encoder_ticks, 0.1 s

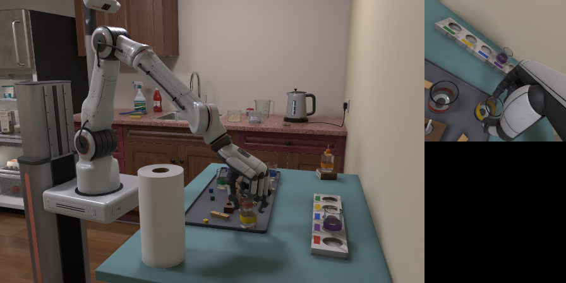R joints 8 12 116 20 21 -39, 647 -28 69, 0 0 -100, 100 8 0, 33, tips 22 29 176, 22 104 178, 9 62 105, -14 57 94, -30 55 84. Torso joints 484. Base. Camera 938 -971 486, -39 89 -22, 92 40 0
2134,2181,3366,2271,2282,1608,33,22,29,176,22,104,178,9,62,105,-14,57,94,-30,55,84,484,0,0,2048

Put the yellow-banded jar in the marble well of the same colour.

2134,2180,3367,2272,2281,1608,28,21,32,176,21,101,178,9,62,104,-14,57,93,-30,55,84,484,0,0,2048
